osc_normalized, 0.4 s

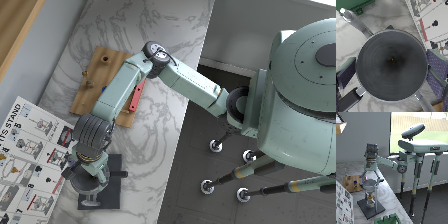R 647 339 214, 14 34 -93, 91 -41 -1, 100. Base. Camera 428 382 1045, 4 -34 -94, -97 -26 5

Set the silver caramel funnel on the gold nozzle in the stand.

[0.003, 0.002, -0.005, 0.010, -0.004, 0.002, -0.92, 0.000, 0.000, 0.000]
